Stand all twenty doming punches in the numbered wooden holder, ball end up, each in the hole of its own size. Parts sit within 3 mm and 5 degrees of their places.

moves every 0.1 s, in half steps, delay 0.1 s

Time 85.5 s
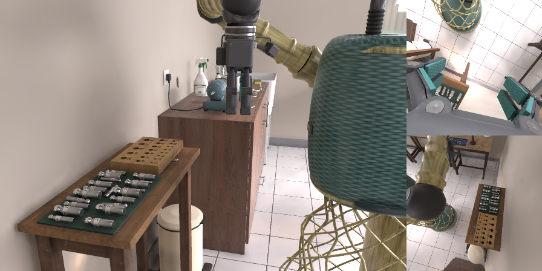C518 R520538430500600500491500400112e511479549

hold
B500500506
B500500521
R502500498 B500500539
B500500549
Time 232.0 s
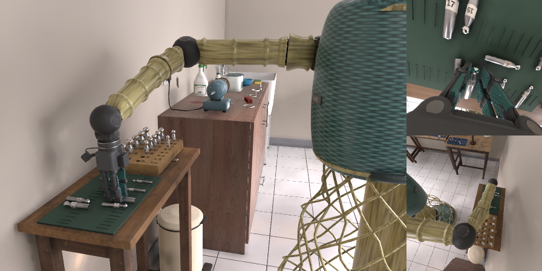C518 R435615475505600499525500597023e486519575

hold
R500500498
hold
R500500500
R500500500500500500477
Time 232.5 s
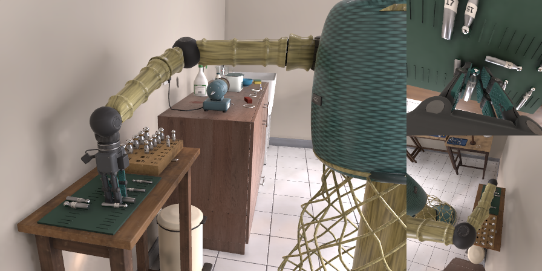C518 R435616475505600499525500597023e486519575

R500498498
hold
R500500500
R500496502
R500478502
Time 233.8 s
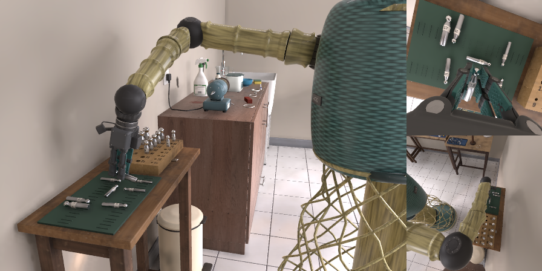C518 R437600486474596506525500597017e491500587

R511482558510500535500e518474536
R510486555510502535500e516480534
R510488555510502533500
R509488557512500534500
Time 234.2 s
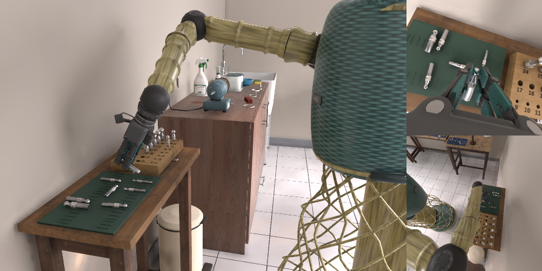C518 R439596499450586512525501597017e494494596

R511490558512500536500
R511492558510500535500
R512492556510502535500
R512492556510502535500
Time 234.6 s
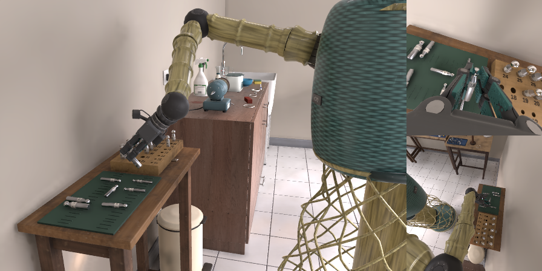C518 R440594511429568518525501597017e498493603

R510492553510500535500
R512494556512500536500
R512494556512502538500
R512496556510502537500
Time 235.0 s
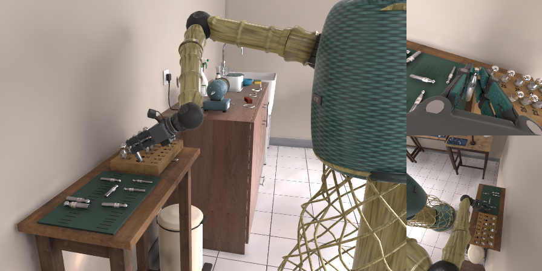C518 R443592523414546522525500597017e499495608

R511498558510500535500
R511502560512500536500
R511506558510502535500
R510520552507502527500
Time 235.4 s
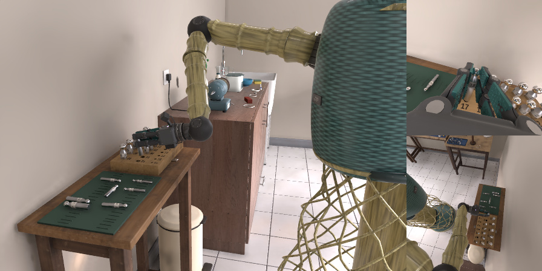C518 R445591536405519525525500597017e500500611

R509528543506502517500e498528502
R505520525
R503506506
hold
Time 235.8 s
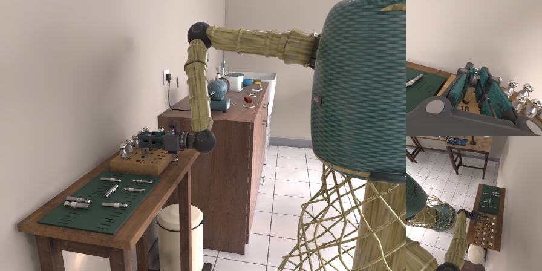C518 R447596545403505526526500597017e500505612

R502500498500500500500
R500500500
hold
R498506498
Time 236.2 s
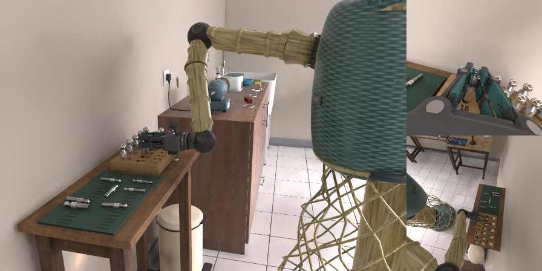C518 R447596545404505526526500597017e500506612

R498514496
R500512498
R500506500
R500502500
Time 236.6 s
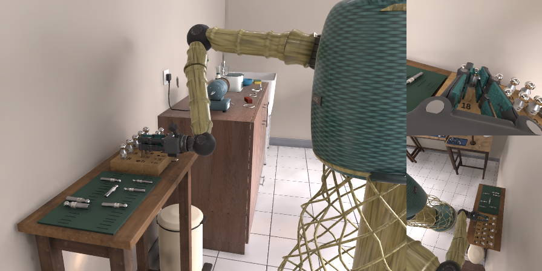C518 R447598545404505526526500597017e500507611

hold
hold
R500512498
R500526500500500502500
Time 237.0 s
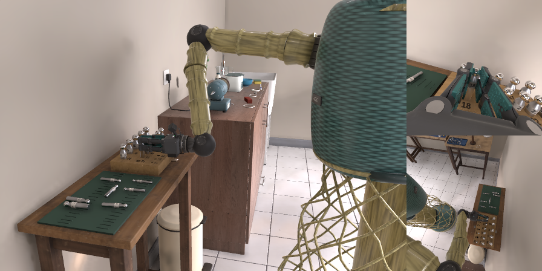C518 R446599545404505526526500597017e500508611

R500532500
R502528498
R502514498
hold
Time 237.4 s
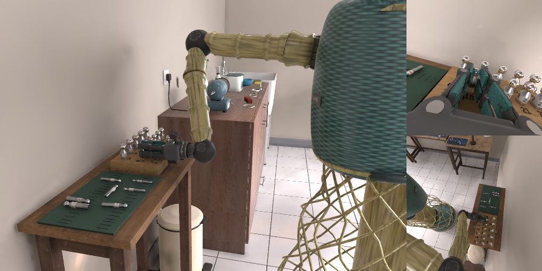C518 R447605545404504526526501597017e498513610

R500498500
hold
R500500498500500500510
R500500498500500500508
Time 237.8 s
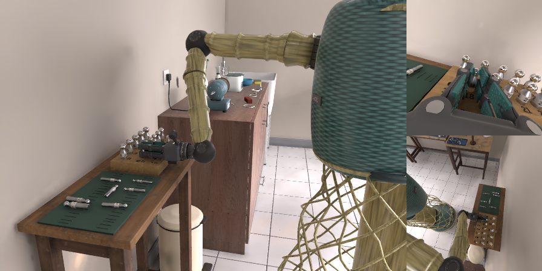C518 R446605545404504526526501597017e498513610

hold
R502498502
R504498498
R519488492
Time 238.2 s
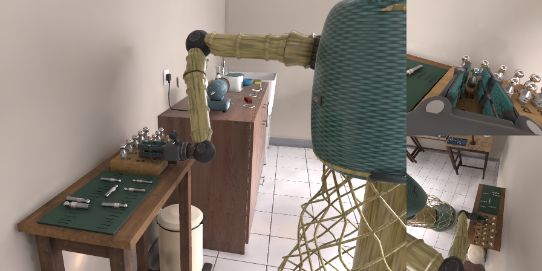C518 R447605545404504526526501597025e498513610

R536478484502500496500
R548470471508498483500e499460494
R547470455516496468500
R524478448523494454500
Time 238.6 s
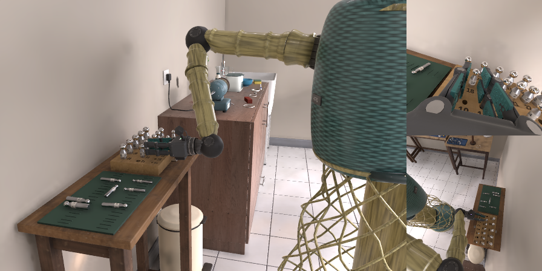C518 R455600541404512525524494597025e498509609

R502492448528490447500
R492496449531486445500
R492496449530482447500
R492496449530478449500
